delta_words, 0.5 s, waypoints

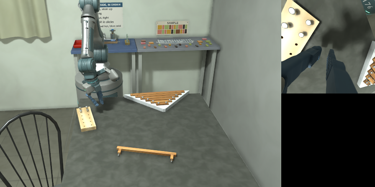R -231 762 1346, 20 97 14, 77 -24 59, 19. Base. Camera 1584, 0 46 89, 100 0 0

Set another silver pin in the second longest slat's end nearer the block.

R left 104 down 7 near 38 ccw 11 B500500500
